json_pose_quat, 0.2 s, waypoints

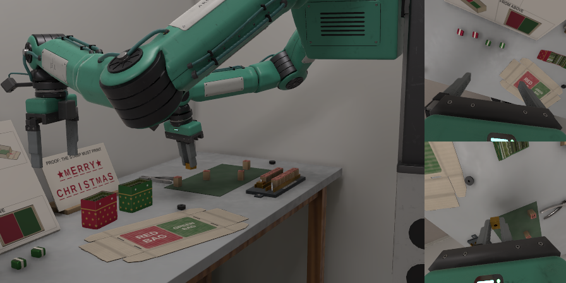R 522 -224 112, -9 -21 -97, 91 -42 1, 20. L 593 304 233, 0 0 -100, 0 -100 0, 110. Base. Camera -117 1284 486, 35 -92 -19, -94 -35 -1
{"right": {"position": [0.522, -0.224, 0.112], "rotation": [0.064, 0.838, 0.534, -0.094], "gripper": 0.020}, "left": {"position": [0.593, 0.304, 0.233], "rotation": [0.001, 1.000, 0.000, -0.001], "gripper": 0.110}, "base": [0.000, 0.000, 0.000]}

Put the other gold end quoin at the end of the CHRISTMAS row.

{"right": {"position": [0.467, -0.256, 0.111], "rotation": [0.067, 0.819, 0.563, -0.092], "gripper": 0.000}, "left": {"position": [0.593, 0.304, 0.234], "rotation": [0.000, 1.000, 0.000, 0.000]}}
